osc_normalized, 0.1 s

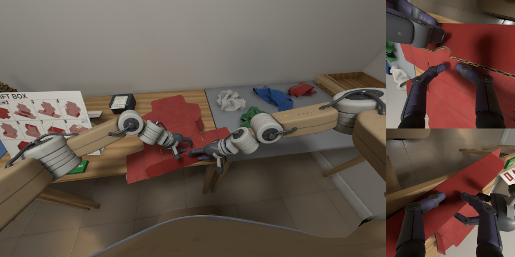R 354 -58 849, 21 61 -76, 4 77 63, 30, tips 0 -19 144, 0 28 146. L 420 -21 827, 18 -51 -84, -26 80 -54, 17, tips 0 18 146, 0 -16 146. Base. Head -7 51. Camera 95 -11 1373, 63 -8 -78, -12 -99 0

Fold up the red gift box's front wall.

[-0.036, -0.007, 0.067, 0.054, -0.023, -0.025, 0.35, 0.000, -0.009, 0.000, 0.000, 0.000, 0.000, 0.000, 0.000, 0.000, 0.000, 0.000, 0.000, 0.44, 0.000, -0.007, 0.000, 0.000, 0.000, 0.000, 0.000, 0.000, 0.000, 0.000, 0.000]
